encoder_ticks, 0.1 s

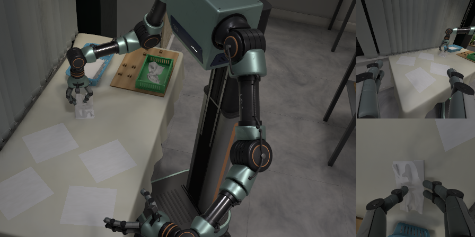R joints 1 19 81 19 -82 13, 412 -368 813, 0 0 -100, 96 -28 0, 29, tips 0 -24 146, 12 22 147, -12 23 146. L joints 8 43 56 121 -86 -16, 490 381 1027, 38 -89 -23, -92 -40 1, 126, tips 0 75 145, 12 -74 147, -12 -74 147. Torso joints 873. Base. Camera 774 1018 2064, -40 -61 -68, -88 46 11
2057,2264,2967,2265,1113,2197,29,0,-24,146,12,22,147,-12,23,146,2142,2533,2690,3429,1071,1870,126,0,75,145,12,-74,147,-12,-74,147,873,0,0,2048

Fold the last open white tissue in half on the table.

2066,2278,2908,2284,1160,2176,29,0,-24,146,12,23,147,-12,23,146,2142,2532,2690,3429,1071,1870,126,0,75,145,12,-74,147,-12,-74,147,873,0,0,2048
